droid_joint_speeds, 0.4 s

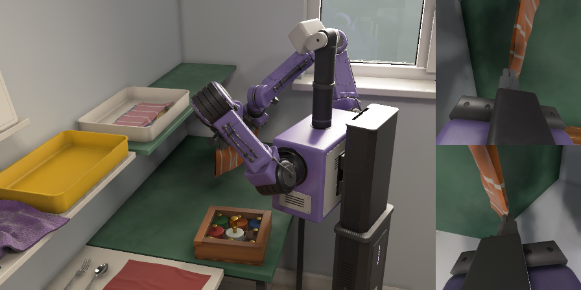R joints 158 25 48 129 -46 -87 22, 417 -153 956, 42 -35 -84, 89 -3 46, 2. L joints 157 28 48 130 -57 -39 -3, 424 19 957, 43 -36 -83, -88 3 -47, 2. Torso joints 615. Base. Camera -580 1348 1709, 56 -72 -41, -80 -60 -3

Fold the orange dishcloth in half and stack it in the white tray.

[0.01, 0.00, 0.00, -0.01, 0.01, 0.00, -0.01, 1.00, -0.01, 0.01, 0.01, -0.01, 0.01, -0.02, 0.00, 1.00, 0.085, 0.000, 0.000, 0.000]
